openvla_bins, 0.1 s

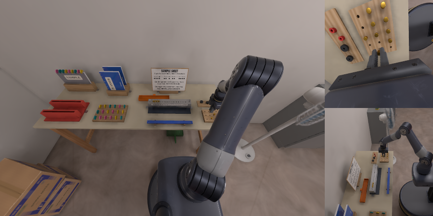R 362 16 802, 0 61 79, -1 79 -61, 10. Base. Head 0 52. Camera 723, 0 -62 -79

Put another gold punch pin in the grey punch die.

111 122 128 128 128 128 0 128 128 128 128 128
